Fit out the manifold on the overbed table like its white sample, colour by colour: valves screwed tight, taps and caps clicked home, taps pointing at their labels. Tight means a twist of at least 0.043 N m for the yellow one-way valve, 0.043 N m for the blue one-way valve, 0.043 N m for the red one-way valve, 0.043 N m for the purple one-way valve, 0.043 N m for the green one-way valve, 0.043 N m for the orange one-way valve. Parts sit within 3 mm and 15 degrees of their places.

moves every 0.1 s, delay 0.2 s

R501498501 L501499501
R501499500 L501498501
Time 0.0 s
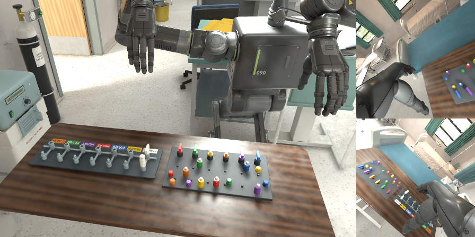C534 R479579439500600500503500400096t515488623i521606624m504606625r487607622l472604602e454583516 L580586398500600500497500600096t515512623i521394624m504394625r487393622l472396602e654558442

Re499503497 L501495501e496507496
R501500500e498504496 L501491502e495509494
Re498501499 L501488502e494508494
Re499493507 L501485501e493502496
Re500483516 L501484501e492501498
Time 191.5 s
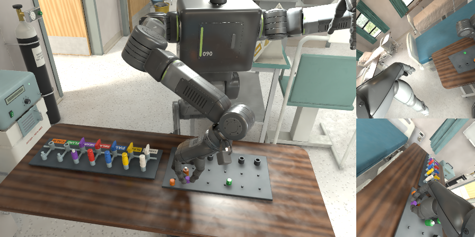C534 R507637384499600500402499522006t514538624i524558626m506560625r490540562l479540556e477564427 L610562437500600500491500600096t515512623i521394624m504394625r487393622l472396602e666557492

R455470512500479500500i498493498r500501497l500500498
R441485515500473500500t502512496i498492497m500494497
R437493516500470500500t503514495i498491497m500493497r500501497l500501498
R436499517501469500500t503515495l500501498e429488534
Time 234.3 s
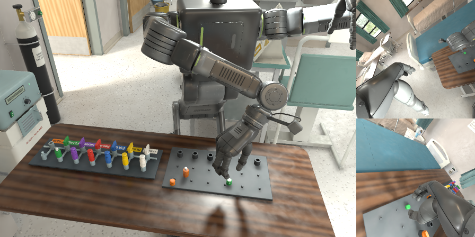C534 R536635386499600500413499451032t515523624i524570625m506570625r490540566l479539559e490562428 L610562437500600500491500600096t515512623i521394624m504394625r487393622l472396602e666557491

hold
hold
R497499501
R497499502
hold
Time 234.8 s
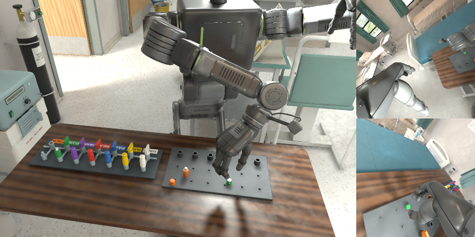C534 R536635386499600500413499451032t515523624i524570625m506570625r490540566l479539559e489562428 L610562437500600500491500600096t515512623i521394624m504394625r487393622l472396602e666557492

hold
hold
R499507501t500506500i500497501m500496501
R499514501
R499521501t500505500i500495500m500495500
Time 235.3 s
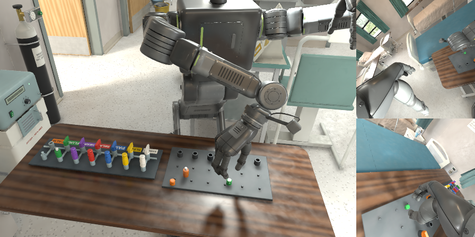C534 R535635386499600500413499451032t515523625i524570625m506570625r490540566l479539559e489562428 L610562437500600500491500600096t515512623i521394624m504394625r487393622l472396602e666557492

R499520501t500505500i500493500m500494500
R499516501t500504500i500494500m500494500
R499510501t500504500i500494500m500494500
Rt500505500i500493500m500494500
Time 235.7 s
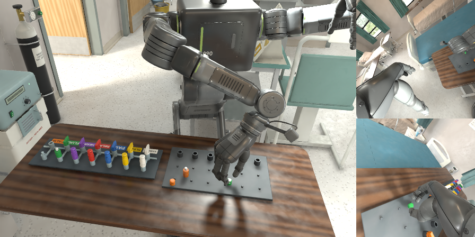C534 R535643386499600500413499451018t515531625i524563626m506563626r490540566l479539559e490567427 L610562437500600500491500600096t515512623i521394624m504394625r487393622l472396602e666557492

R499501501t500505500i500494500m500494500
Rt500500499i500493500m500499500
Rt500505498i499497498m500497498
Rt501512496i498495497m499495497r500500498l500500498
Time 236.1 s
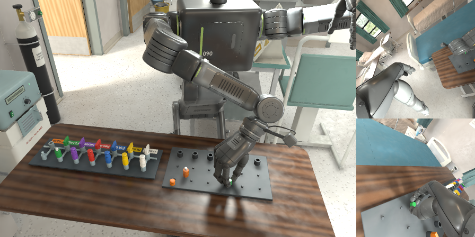C534 R536644386499600500413499451009t515534625i524557626m507557626r490540566l479539559e490567427 L610562437500600500491500600096t515512623i521394624m504394625r487393622l472396602e666557492

R499498501t502516495i498495497m499493497r500500497
R499489501t501512497i499496499m500495498l501500497
R498477501i499495498r500500497
R495461501r500500497l501501498
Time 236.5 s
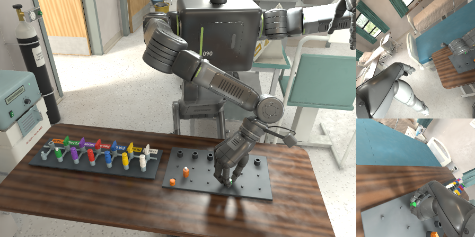C534 R536644386499600500413499451006t515536624i524556625m506556625r490540563l479539557e490567427 L610562437500600500491500600096t515512623i521394624m504394625r487393622l472396602e666557492

R488452502500498499500l500500498
R470457505500495500500r500500497l500500498
R452472509500492500500
R439487511500491500500t501513496i499494498m499494497r500501497l500501498
